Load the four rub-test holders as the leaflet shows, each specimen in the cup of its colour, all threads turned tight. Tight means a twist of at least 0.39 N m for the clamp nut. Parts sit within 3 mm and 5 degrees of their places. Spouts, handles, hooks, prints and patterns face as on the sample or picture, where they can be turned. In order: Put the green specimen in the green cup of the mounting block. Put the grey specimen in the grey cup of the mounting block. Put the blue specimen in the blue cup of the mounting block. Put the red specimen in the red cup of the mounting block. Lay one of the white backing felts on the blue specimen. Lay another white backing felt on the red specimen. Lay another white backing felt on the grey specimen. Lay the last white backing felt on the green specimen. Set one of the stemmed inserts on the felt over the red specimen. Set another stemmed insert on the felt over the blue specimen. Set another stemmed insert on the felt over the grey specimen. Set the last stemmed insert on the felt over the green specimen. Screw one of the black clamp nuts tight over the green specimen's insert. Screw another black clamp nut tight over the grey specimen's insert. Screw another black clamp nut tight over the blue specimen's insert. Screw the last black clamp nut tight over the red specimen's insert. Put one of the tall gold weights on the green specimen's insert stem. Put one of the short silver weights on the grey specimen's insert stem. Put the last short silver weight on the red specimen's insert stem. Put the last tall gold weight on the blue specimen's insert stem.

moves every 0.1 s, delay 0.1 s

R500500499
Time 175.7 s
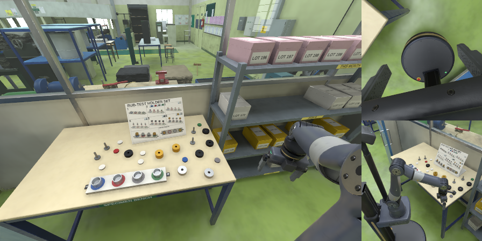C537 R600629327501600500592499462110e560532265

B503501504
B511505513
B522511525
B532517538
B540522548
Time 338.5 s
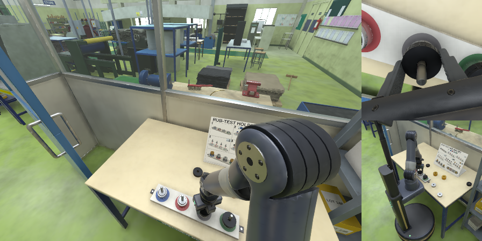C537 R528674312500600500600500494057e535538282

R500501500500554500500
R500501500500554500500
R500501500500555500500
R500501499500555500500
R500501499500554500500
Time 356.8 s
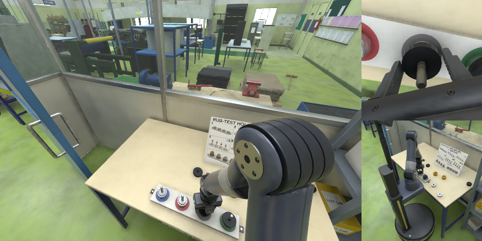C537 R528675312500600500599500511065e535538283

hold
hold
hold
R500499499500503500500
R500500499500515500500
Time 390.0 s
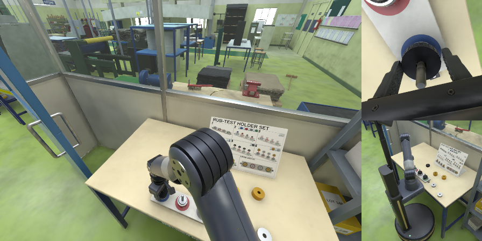C537 R477675332500600500465500406065e509551290

R501500499500449501500
R501499500500449501500
R501499500500448500500
R501499499500449500500
R500500499500448500500
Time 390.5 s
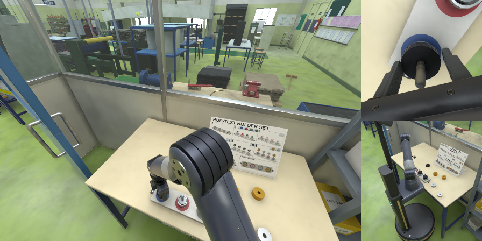C537 R477675332500600500558500418065e509551290

R500499500500449501500
R501499500499449501500
R501499499500449500500
R501500499500449500500
R501500499500451500500
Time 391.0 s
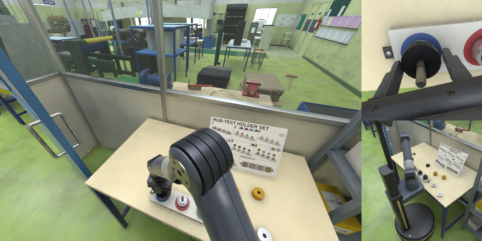C537 R477675332500600500600500501065e509551290

R501499500500458500500
R500499500500467501500
R500499500500482501500
R501500499500494500500
hold
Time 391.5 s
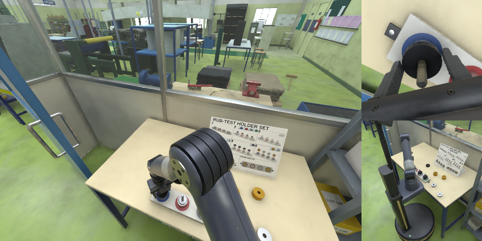C537 R477675332500600500587500549065e509551290

R501499499500500500482
hold
hold
hold
R500500499500503500500
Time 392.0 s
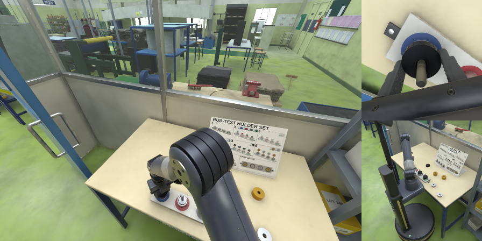C537 R477675332500600500588500548057e509551290

R500500499500515500500
R500500499500528500500
R500500500500539500500
R500500500500545499500
R501500500500547499500
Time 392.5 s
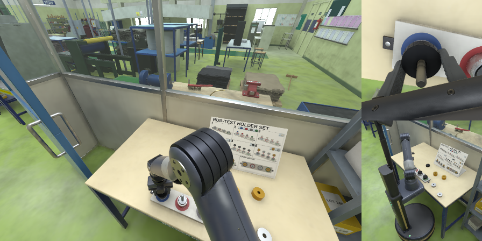C537 R477675332500600500600500494057e509551290

R501500500500547499500
R501500499500547499500
R501500499500548499500
R502500499500548499500
R502500499499548499500
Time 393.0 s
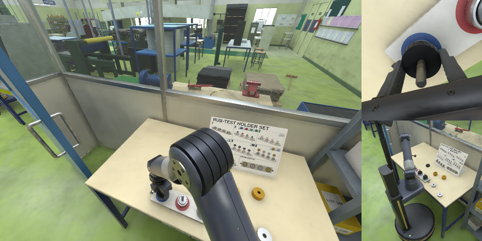C537 R477675332499600501558501419057e509551290

R502500499499546499500
R502500499499541499500
R502500498499531499500
R502500498499522499500
R502500498499514500500
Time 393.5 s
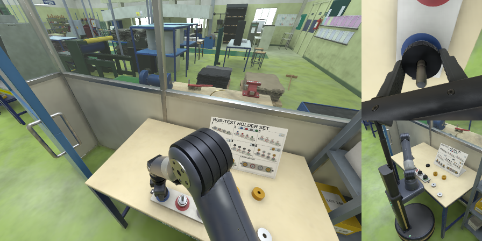C538 R477675333500600500499500400058e509551290

hold
hold
hold
R501499498500507500500
R501499498500512500500
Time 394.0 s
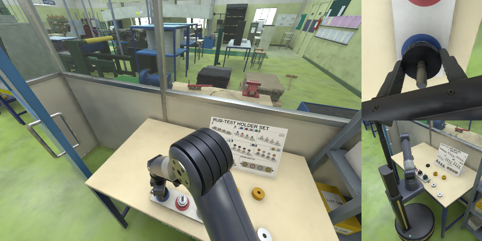C538 R477675333500600500492500400057e509551290

R501499498499509500500
hold
hold
R501500498500501500513
hold
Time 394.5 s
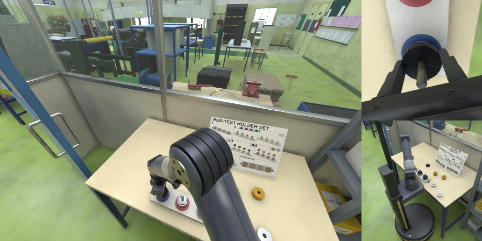C537 R477675332500600500483500401060e509551290

R500499499
hold
R501497499500499500500
R501489500500493500500
R504479502500487500500
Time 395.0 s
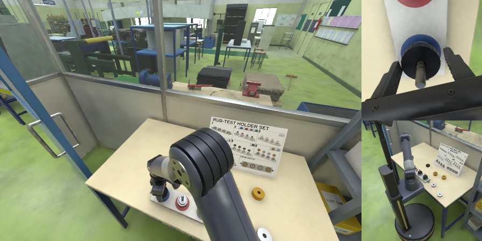C537 R477673332500600500488500401070e510550289

R516476510500480500500
R529480519500473500500
R540492527500471500500
R547504531500471500500
R550511533500470500500
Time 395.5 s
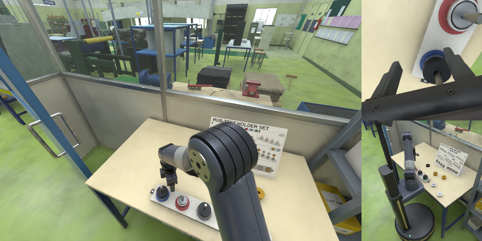C537 R494667343500600500535500406070e520547292

R549514533500470500500
R549515532500470500500
R547514531500471500500
R541512527500471500500
R534510522501471500500
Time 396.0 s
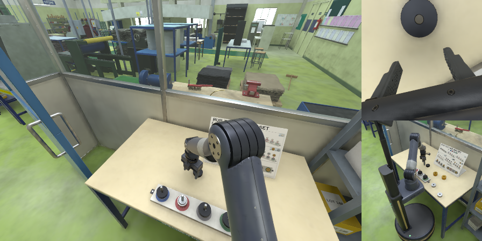C538 R520675360500600499579500439070e532554305

R523506514501477500500
R514503508501484500500
R507501503500491500500
hold
hold
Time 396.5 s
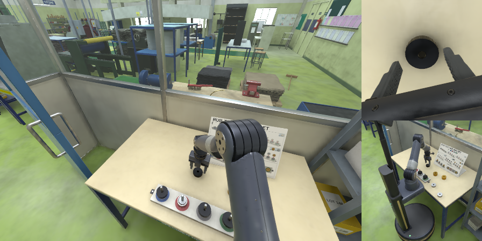C538 R527677365500600499593500462070e536557308

hold
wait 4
R500504499
R501510500
R501515500
R501515499
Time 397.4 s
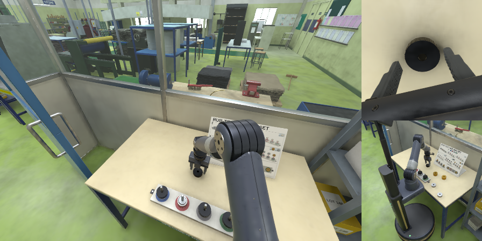C538 R527682365500600499592500462070e535559310

R501510499
R501505499
R500502499
hold
hold
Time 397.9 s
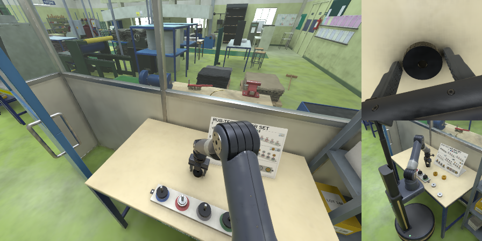C538 R527684365500600500592500462070e535561312

R501499499500500500477
hold
hold
hold
hold
hold
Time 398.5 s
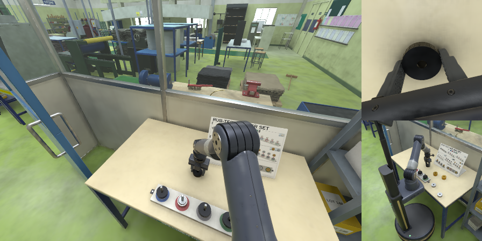C538 R527684365500600499592500462057e535561312

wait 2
R501493499500490500500
R501487499500479500500
R500481498501468500500
R499477497500460501500
R498473494500456501500
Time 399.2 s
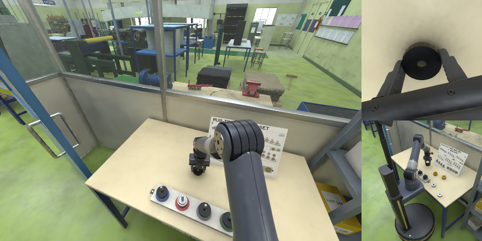C538 R527677365500600500600500507057e535557308

R496473491500455500500
R493475486500455500500
R491479482500456500500
R490482479500455501500
R489485477500456501500
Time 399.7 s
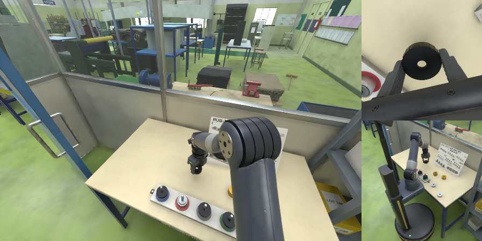C537 R523665357500600500561500579057e534548298

R488487475500455500500
R487490473500454500500
R487492473500454500500
R487493473500455501500
R487494473499455501500
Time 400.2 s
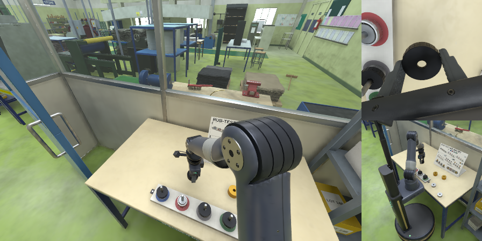C537 R515660343500600500479500598057e532541287

R487494474500456500500
R488494474500456500500
R487494473500455501500
R487495473499455501500
R487496474500455500500
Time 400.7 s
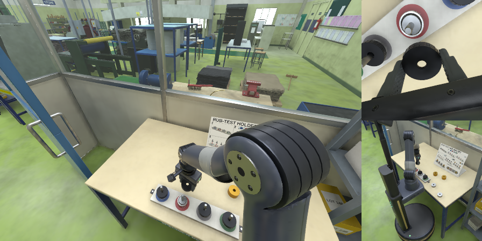C537 R507657329500600500413500549057e530536277

R489498477500455500500
R492500482500456501500
R496503490499466501500
R498504494499475500500
R500503498500487500500
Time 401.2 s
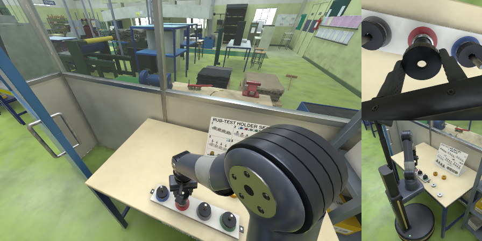C537 R503658322501600499402500481057e528535274

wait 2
R501499499500500500500
hold
R500502501
R500505502
R500506501
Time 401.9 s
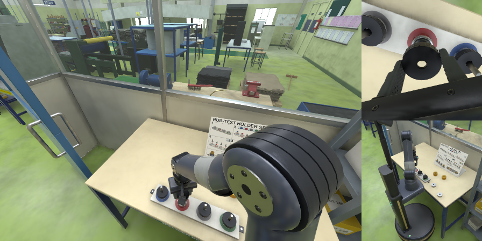C537 R502659322501600500403500477057e528536275

R500508500
R501511499
R501514499
R501514500
R501514500
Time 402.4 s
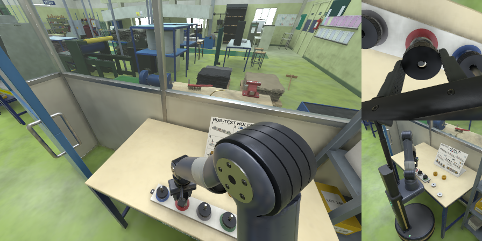C537 R502666322501600499403500477057e525539280

R501514499
R501514499
R501510499
R501506499
R501503500
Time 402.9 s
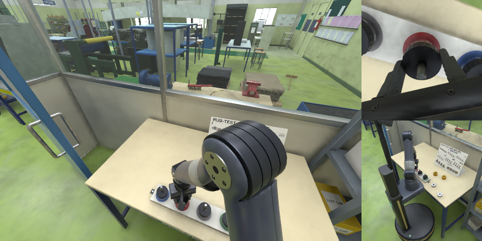C537 R502672322501600499403500477057e523542284

R501502500
R501502499
hold
R500501499
hold
